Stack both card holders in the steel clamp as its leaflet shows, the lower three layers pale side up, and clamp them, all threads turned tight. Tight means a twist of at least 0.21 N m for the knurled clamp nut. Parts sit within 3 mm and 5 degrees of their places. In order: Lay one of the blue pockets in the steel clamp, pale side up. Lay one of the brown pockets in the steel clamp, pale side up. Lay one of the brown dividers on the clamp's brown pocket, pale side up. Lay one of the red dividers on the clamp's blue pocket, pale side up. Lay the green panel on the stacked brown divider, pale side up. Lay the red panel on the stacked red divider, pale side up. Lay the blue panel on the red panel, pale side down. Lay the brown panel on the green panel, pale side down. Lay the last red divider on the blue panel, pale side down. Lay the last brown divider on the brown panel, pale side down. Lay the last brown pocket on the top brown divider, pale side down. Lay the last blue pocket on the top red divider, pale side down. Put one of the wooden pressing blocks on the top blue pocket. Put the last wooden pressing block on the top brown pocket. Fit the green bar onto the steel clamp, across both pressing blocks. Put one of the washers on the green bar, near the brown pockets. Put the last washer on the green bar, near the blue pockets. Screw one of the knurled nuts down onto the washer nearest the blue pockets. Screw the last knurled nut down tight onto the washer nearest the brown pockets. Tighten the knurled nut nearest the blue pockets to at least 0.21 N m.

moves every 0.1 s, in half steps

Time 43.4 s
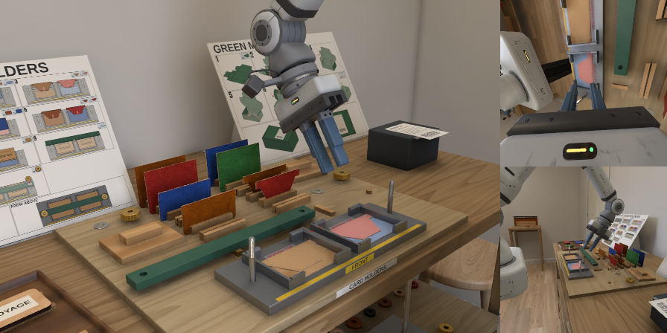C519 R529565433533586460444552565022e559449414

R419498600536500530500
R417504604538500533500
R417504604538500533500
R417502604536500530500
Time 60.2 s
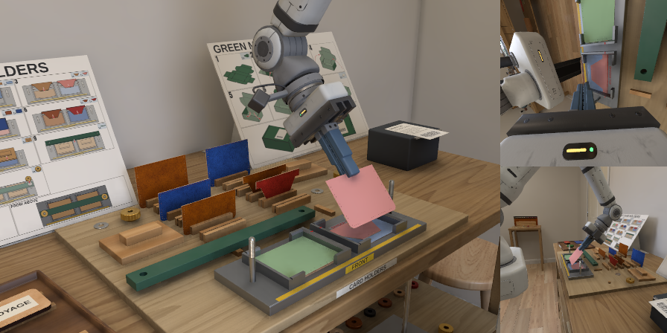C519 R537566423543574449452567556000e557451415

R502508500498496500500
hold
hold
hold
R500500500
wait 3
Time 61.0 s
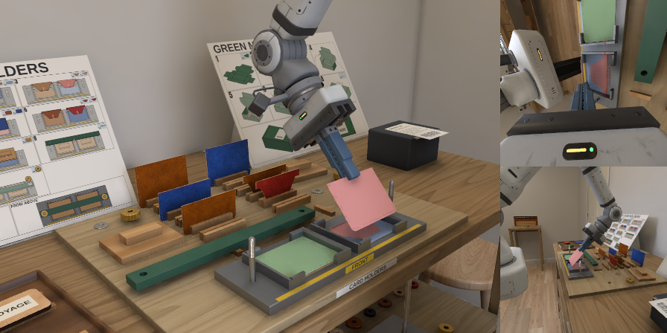C519 R537567423544574450451567556000e557451415

R502502500
R502508498
R504516496
R506522494
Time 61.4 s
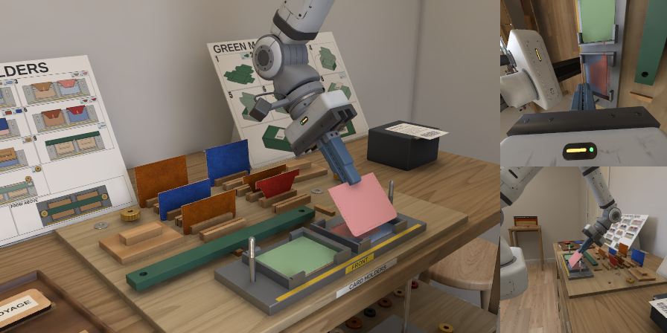C519 R537570423544574450451567556000e556452416

R506522494
R506518496
R502512498
R502506498
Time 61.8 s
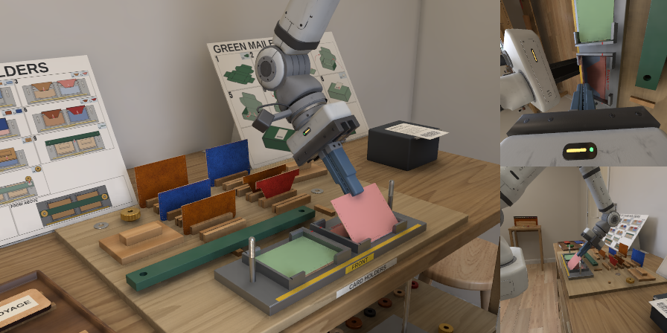C519 R538573422544574450451567556000e555454417

hold
R500500500500500500522
hold
hold
hold
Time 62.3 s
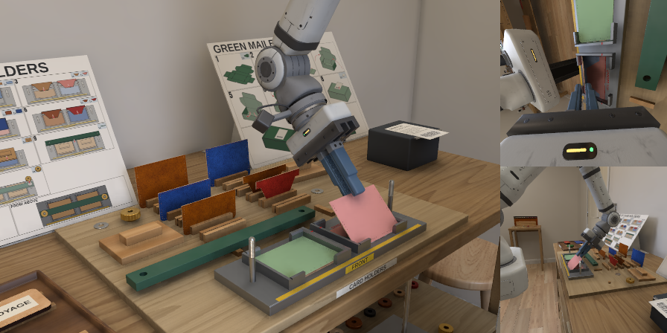C519 R538573422544574450451567556012e554454417

hold
hold
R500500500
R496508504
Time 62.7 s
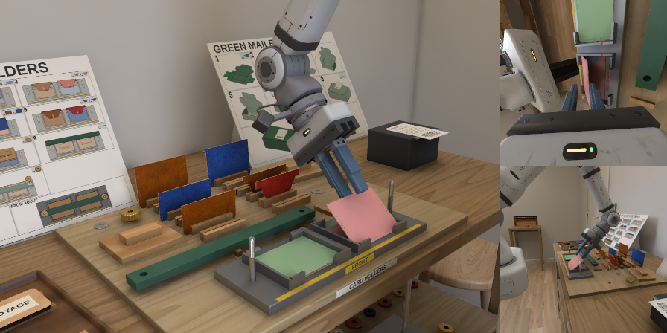C519 R538573422544574450451567556022e554454417

R493516509
R491528511
R491534513
R491530511
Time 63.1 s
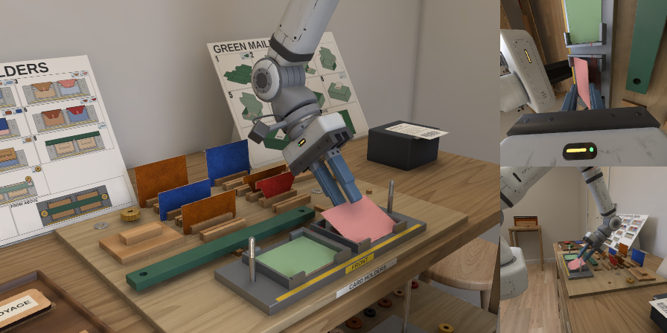C519 R536579424544574450451567556022e551459420

R494522506
R496512504
R496504504
R496500504
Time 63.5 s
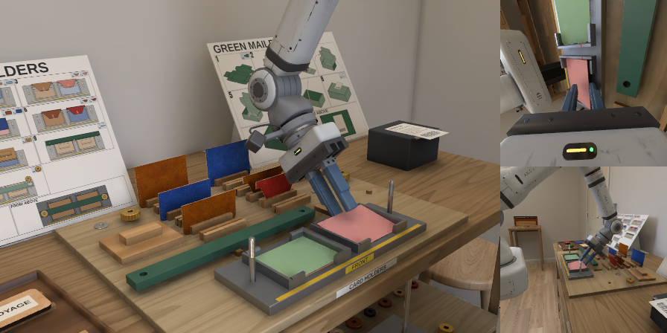C519 R535582425544574450451567556022e550461421

R496500504
hold
R496498504
R494498506
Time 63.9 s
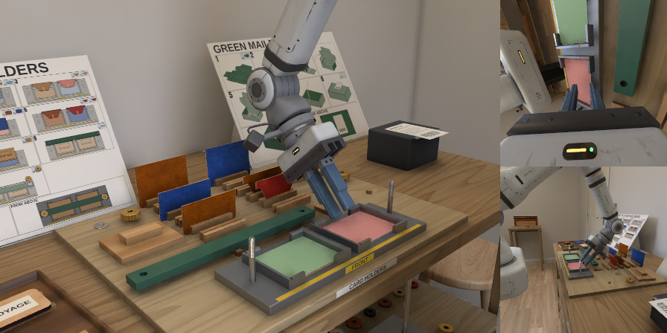C519 R534582426544574450451567556022e549462422

R495498508
hold
hold
hold
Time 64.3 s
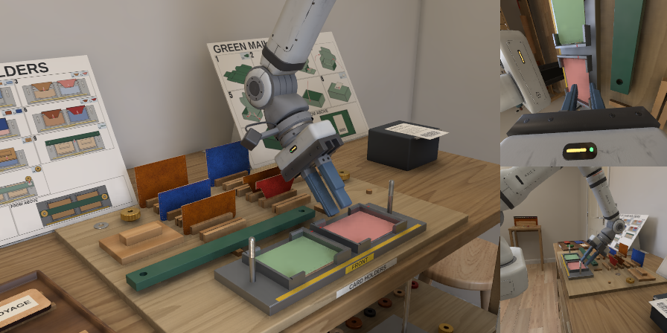C519 R533582427544574450451567556022e549462422

hold
R498484500
R496464504502500502500
R485438519509500507500
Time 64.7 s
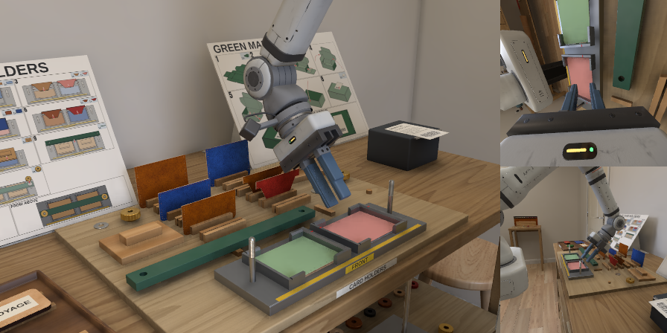C519 R533576428543576451450565557022e551460421

R469422540515500513500
R446434568523500520500
R428460589532500528500
R419486602536500532500
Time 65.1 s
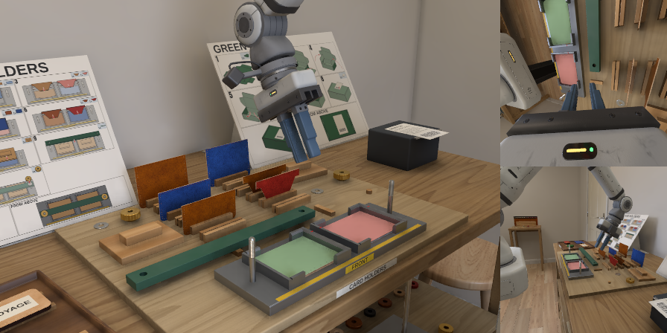C519 R522565441531588464442548566022e557452417

R415500604538500533500
R415504606538500531500
R415504606536500530500
R417504604530500526500
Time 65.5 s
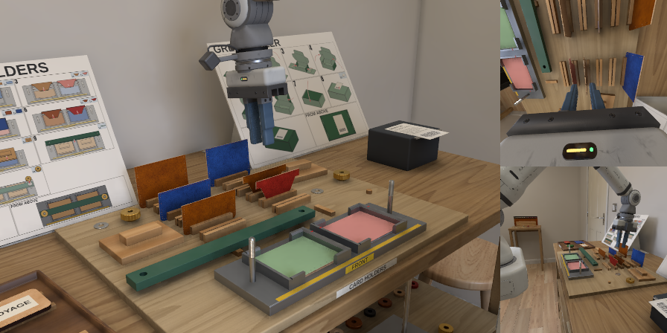C519 R501565466507599492435511575022e556454419

R421502600521500521500
R433502583513500511500
R448504564
R467502540502500502500
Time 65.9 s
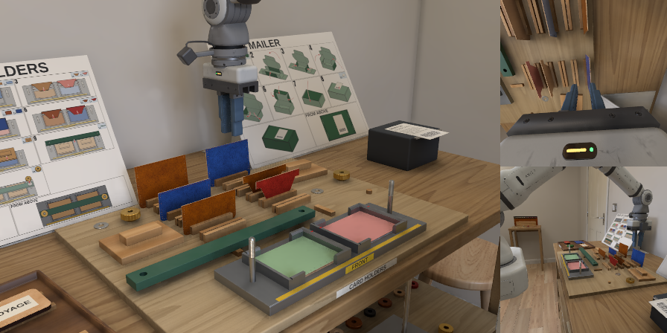C519 R488565483500600500434500575022e550464426

R483502519
R496500506
hold
R500500500
hold
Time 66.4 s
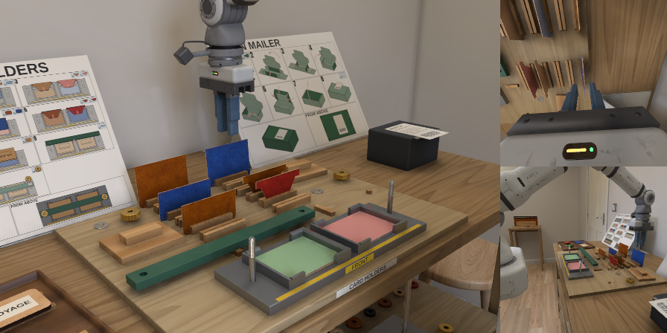C519 R487565484500600500434500575022e549467427

hold
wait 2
R500506498
R502516498
R502528496
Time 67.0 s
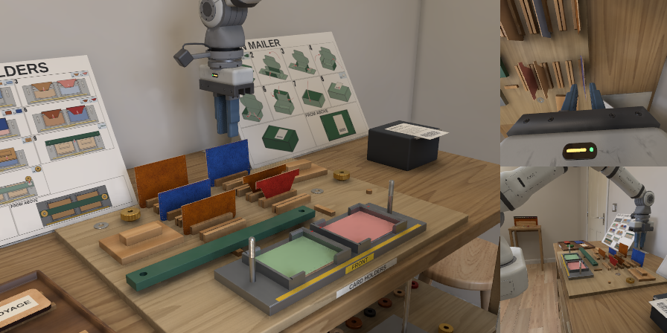C519 R487566484500600500434500575022e549467427

R502534496
R502526496
R502514498
hold
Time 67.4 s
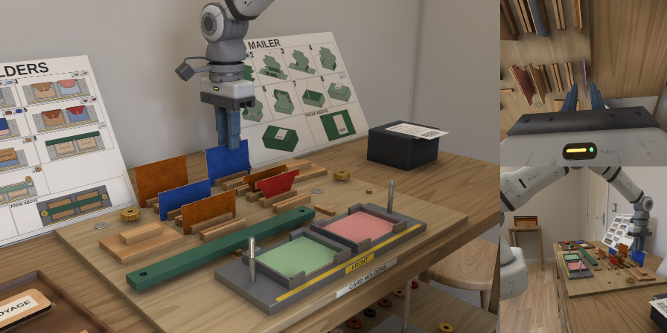C519 R487572483500600500434500575022e548469428

hold
R500500500500500500478
hold
hold
hold
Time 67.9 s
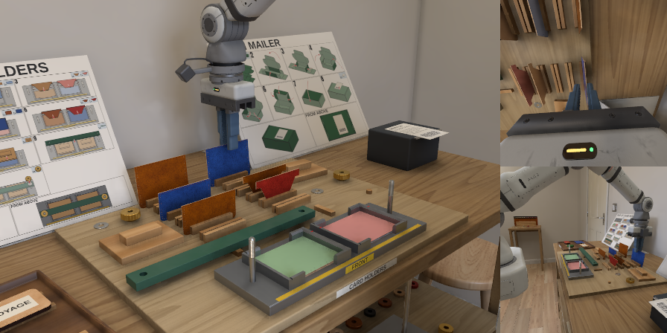C519 R487572483500600500434500575008e548469428

hold
hold
hold
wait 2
R500480500
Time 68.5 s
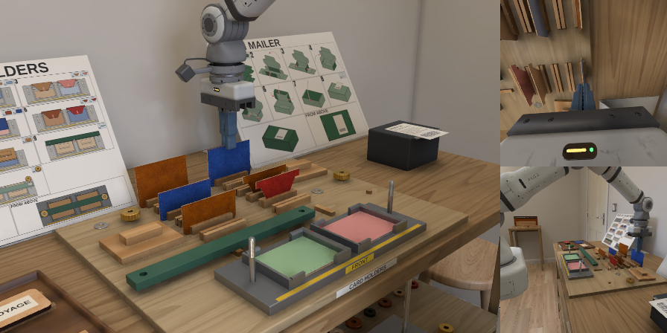C519 R487572483500600500434500575000e548469428

R500458498
R504434496
R509426487
R530444464
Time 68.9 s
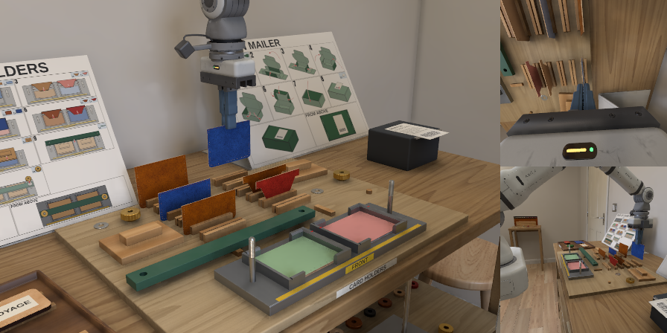C519 R488560482499600500434499575000e551463425

R552472438498500498500
R570490415494500494500
R581496400487500489500
R587498392474500478500
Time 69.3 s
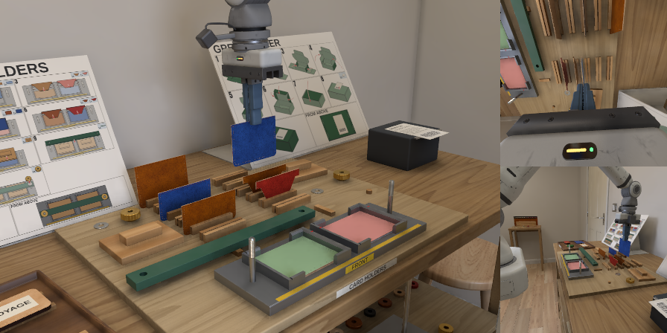C519 R502556465503600496434505575000e560449415

R591498390464500468500
R591500390459500465500
R591502388459500465500
R589516392459500465500
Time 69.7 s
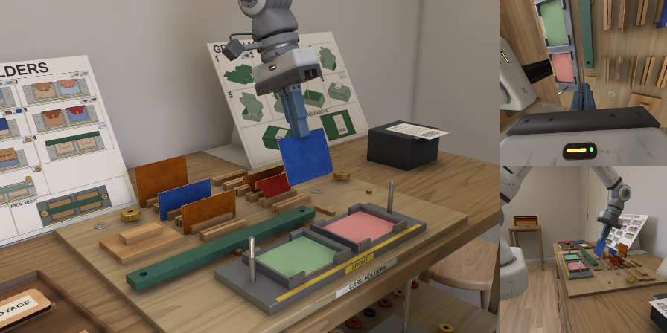C519 R522557441526592470440540569000e562446412

R580530402462500467500
R561542426470500474500
R541544451479500483500
R522530474487500491500
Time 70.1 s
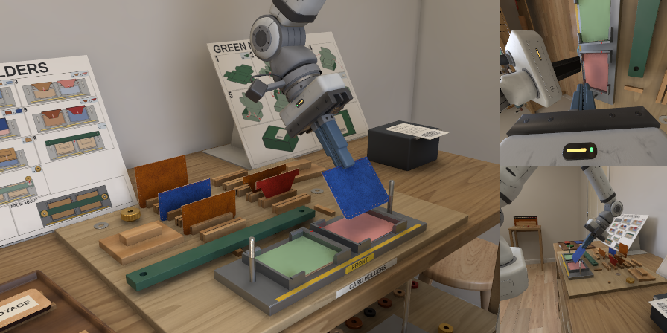C519 R536565425542576451450565557000e558450414

R507516491
R502506498
R500502500
hold
hold
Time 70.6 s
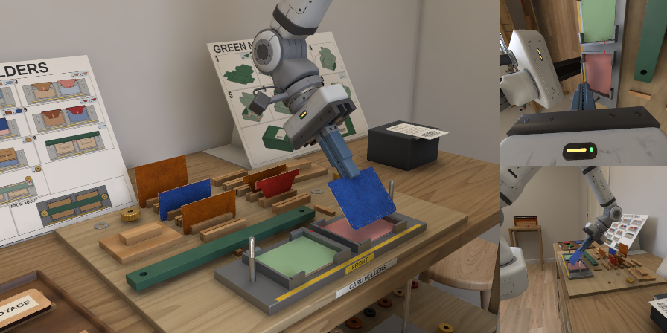C519 R537567424544575450451567556000e557451415

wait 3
R500504498
R502508498
R504514496
R506520494
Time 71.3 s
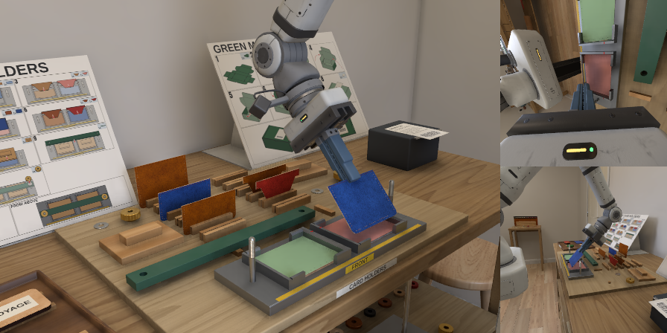C519 R537569423544574449451567556000e556452416

R505520492
R506516494
R504512496
hold
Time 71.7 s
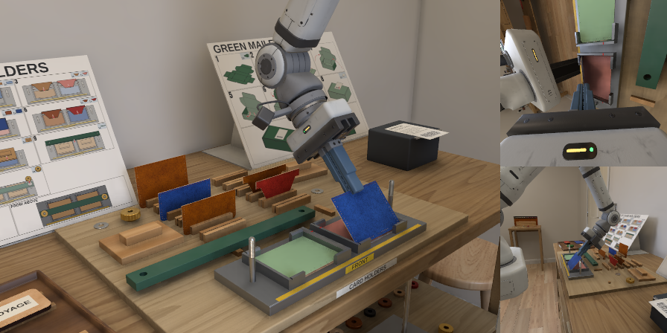C519 R538572422544575450451567556000e555453417

hold
R500500500500500500522
hold
hold
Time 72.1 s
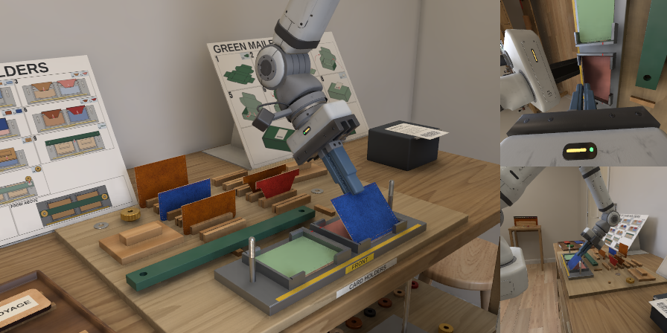C519 R538573422544575450451567556007e555454417

hold
hold
hold
R500500500
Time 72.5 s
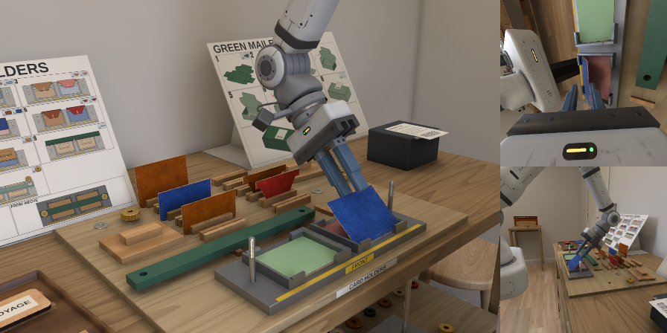C519 R538573422544574450451567556022e555454417

R496508504
R493518509
R489528513
R489534513
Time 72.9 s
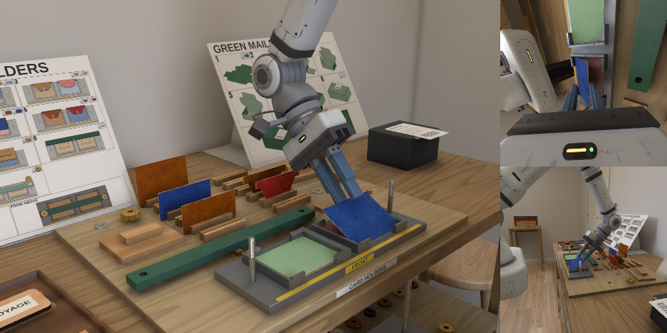C519 R536577424544574449451567556022e553457419

R491532511
R494524506
R496512504
R498504502
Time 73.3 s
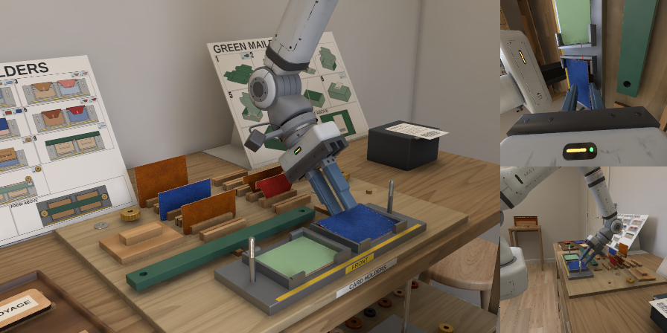C519 R535582425544574449451567556022e550461421

R498500504
R496498504
R496498504
R496500504
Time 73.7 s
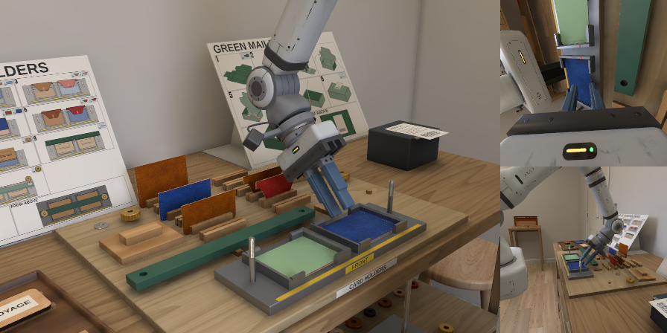C519 R534581426544574449451567556022e550461422

R494500506
R494498506
R496498504
hold
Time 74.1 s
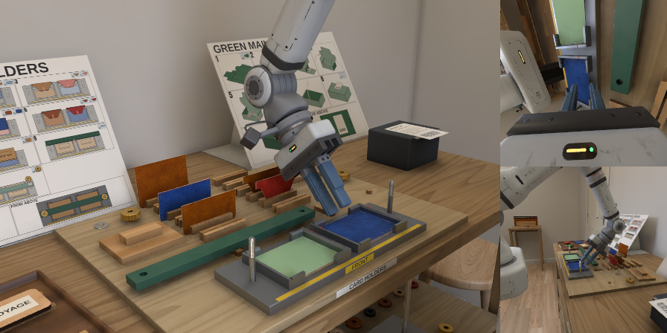C519 R533581427544575450451567556022e549462422

hold
hold
R500482500
R494460502502500502500
R471432512511500509500
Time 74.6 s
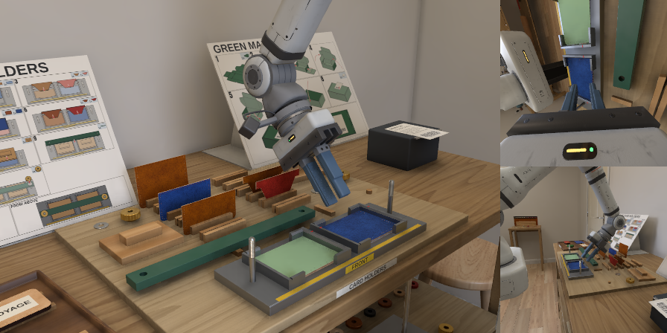C519 R532576428543576451450565557022e551459421

R442418526519500517500
R411436540528500524500
R385468552536500530500
R370492561540500533500
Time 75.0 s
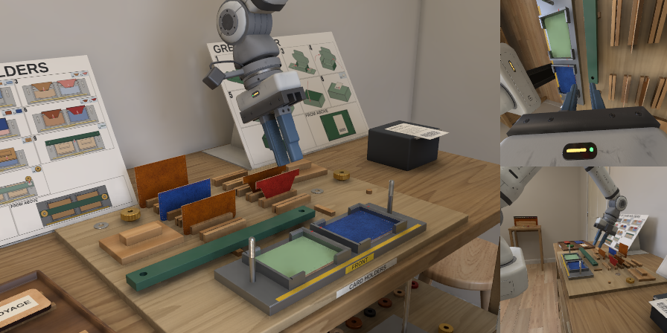C519 R511564437526592470440540569022e554452413

R368502561541500535500
R368504561539500535500
R368502559534500532500
R372502557524500522500
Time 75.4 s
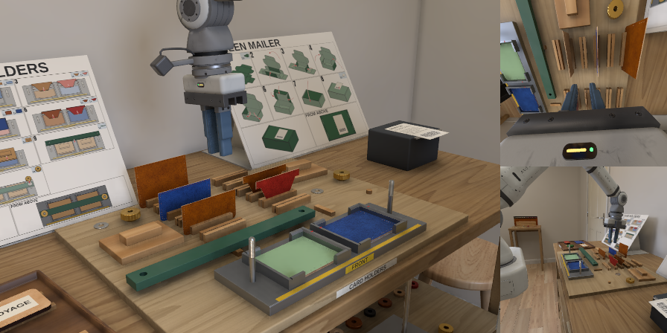C519 R482564450504600495434506575022e548455411

R375502555515502513500
R393504547509500507500
R412504536502500504500
R445502522
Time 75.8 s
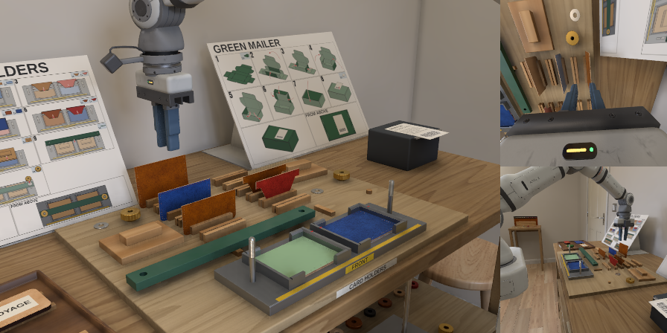C519 R461564459500600499435500576022e537470415

R473504512
hold
R498500500
hold
hold
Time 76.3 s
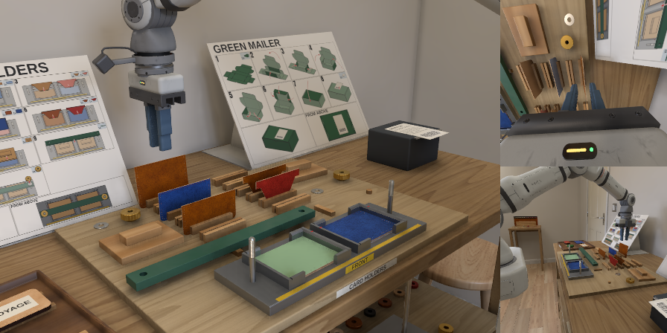C519 R459565460499600500435500576022e535474416

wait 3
R502506500
R502516498
R502528496
R500534494
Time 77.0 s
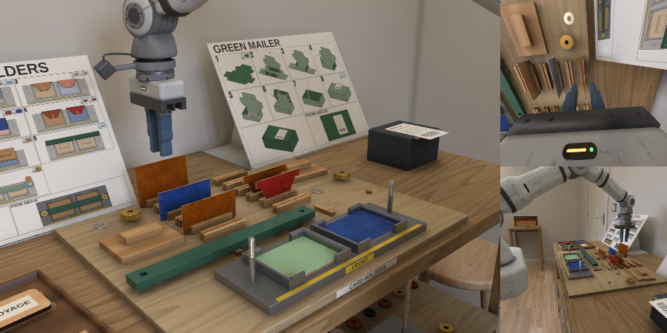C519 R459568459499600500435500576022e534475416

R500528496
R502516498
R502506498
hold
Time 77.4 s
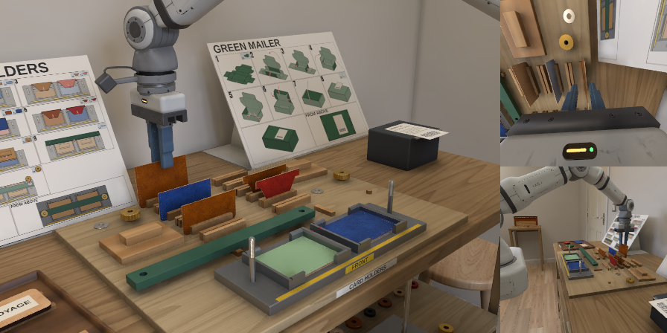C519 R459572459499600499435500576022e533476416

hold
R500500500500500500478
hold
hold
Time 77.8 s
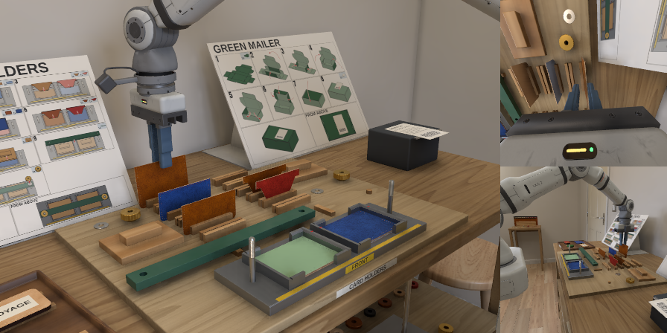C519 R459572458499600499435500576011e533476416

R500498500
hold
hold
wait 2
R500482500
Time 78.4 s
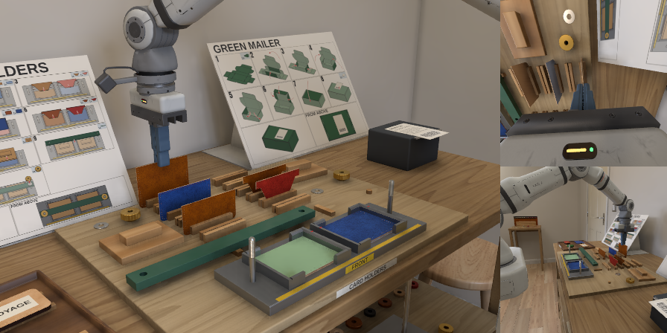C519 R459572459499600500435500576000e533476416

R500460500
R504436496
R511426489
R532442466
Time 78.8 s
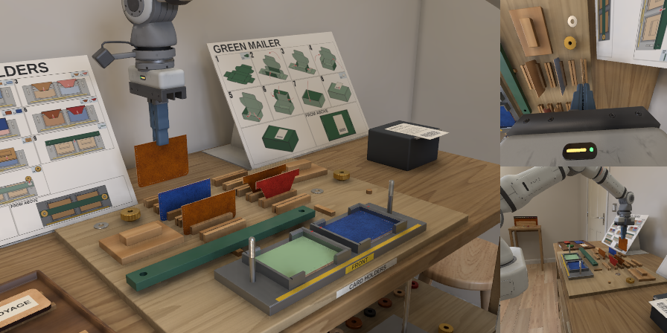C519 R460560458499600500435500576000e537470414

R554470440500500498500
R575490419493498492500
R588496406487498487500
R595500399474500478500
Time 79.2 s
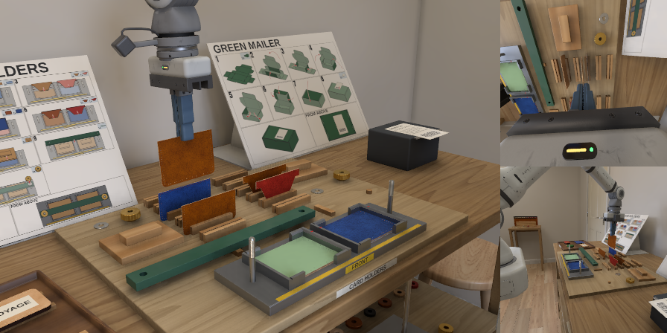C519 R475556442504600495434506575000e546455406

R597498393466500470500
R597500393460500467500
R597502395458500465500
R595516399458500465500
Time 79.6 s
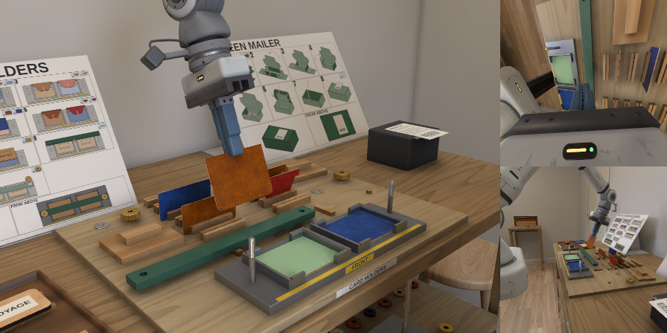C519 R496557419526592469440540569000e549450402

R586530406462500467500
R565540427470500474500
R543542451479500483500
R522532476489500491500
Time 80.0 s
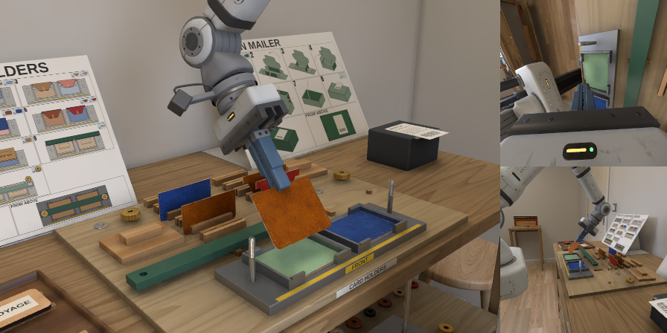C519 R511564403542576451449565557000e546454403

R507518491496500496500
R502506498
hold
hold
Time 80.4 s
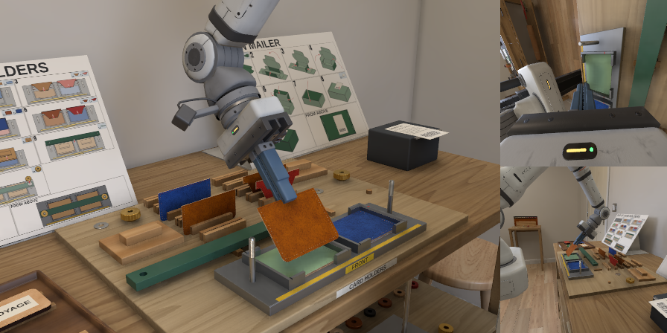C519 R512567402543575449450566556000e544455404

hold
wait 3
R500504498
R502508498
R504514496
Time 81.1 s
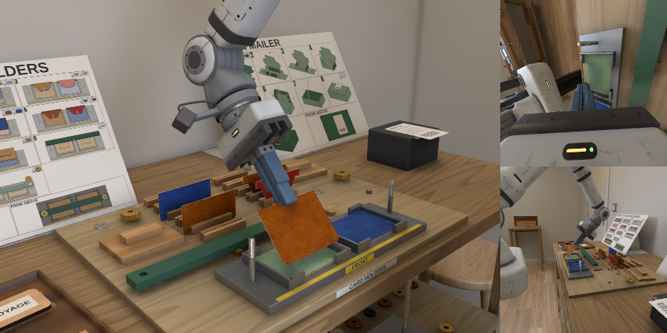C519 R512568402543575449450566556000e544456404

R506520494
R505520492
R504516494
R504510496
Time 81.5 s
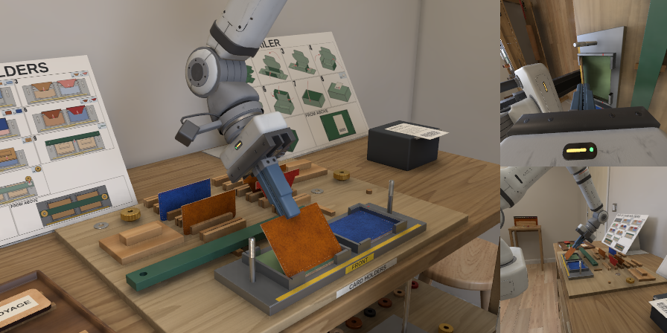C519 R513572400543575449450566556000e542457404

R502506498
hold
R500500500500500500522
hold
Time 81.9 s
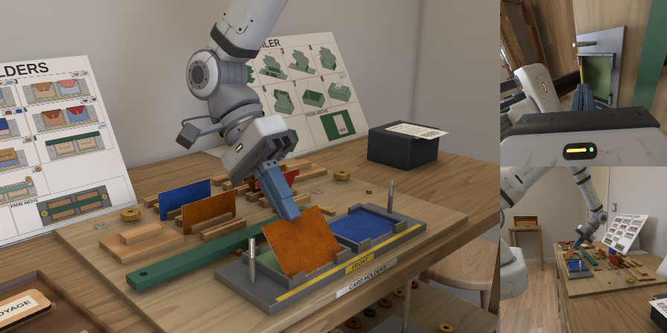C519 R513572400543575449450566556005e542457404

hold
hold
hold
hold
R500500500
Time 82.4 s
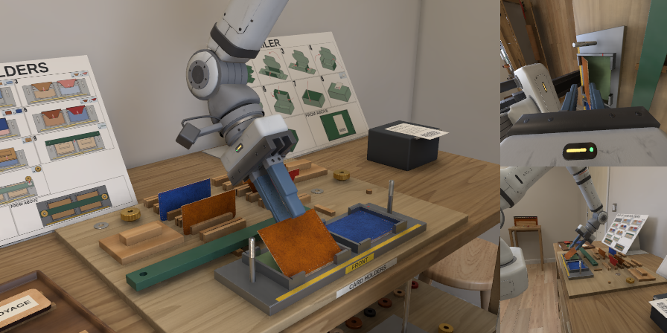C519 R513572400543575449450566556022e542458404

R496508504
R493518509
R489528513
R489534513
